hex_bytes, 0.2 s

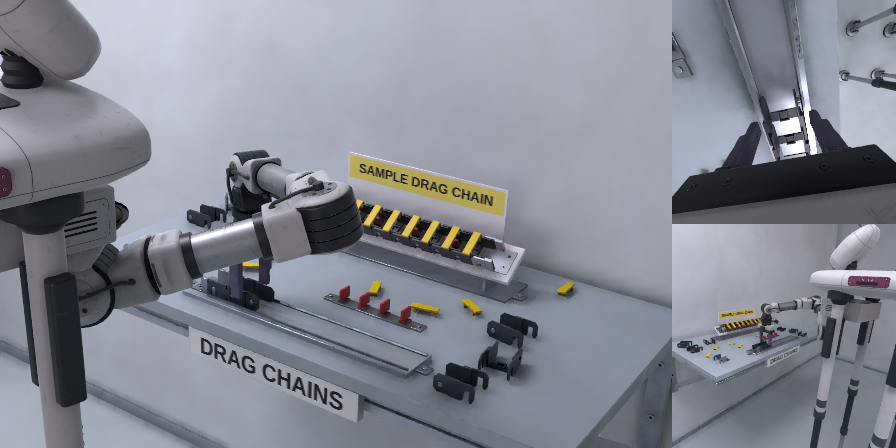R -130 778 1650, 0 100 0, -58 0 -82, 67. Base. Camera 1674, 1 37 93, 100 -4 0

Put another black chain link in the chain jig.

9097D36EF80280274149C800800800
